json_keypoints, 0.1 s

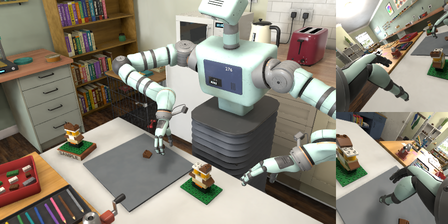R 439 -35 111, -4 23 -97, 98 20 1, 51, tips 13 7 105, 18 71 106, 4 71 105. L 465 357 200, 10 -40 -91, -82 48 -30, 81, tips 13 10 103, 18 -89 104, 3 -90 105. Base. Camera 1036 581 739, -62 -62 -48, -69 72 -5
{"right": {"points": [444.2, -63.4, 227.1, 404.6, -42.4, 110.3, 473.7, -28.1, 110.8], "thumb": [13.2, 7.5, 104.9], "index": [17.6, 70.6, 105.5], "middle": [3.5, 70.7, 105.4]}, "left": {"points": [453.0, 404.3, 309.9, 423.4, 381.1, 185.3, 506.3, 332.6, 215.2], "thumb": [12.7, 10.3, 103.3], "index": [17.8, -89.0, 104.3], "middle": [3.4, -89.5, 105.3]}, "base": [0.0, 0.0, 0.000]}

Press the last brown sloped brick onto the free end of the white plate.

{"right": {"points": [447.2, -112.4, 210.5, 405.3, -91.6, 94.6, 473.2, -73.1, 94.7], "thumb": [13.3, 7.5, 104.8], "index": [17.5, 70.4, 105.5], "middle": [3.6, 70.3, 105.4]}, "left": {"points": [453.3, 404.1, 309.8, 423.5, 381.0, 185.3, 506.5, 332.5, 215.1], "thumb": [12.7, 10.2, 103.3], "middle": [3.4, -89.4, 105.3]}, "base": [0.1, 0.1, 0.000]}
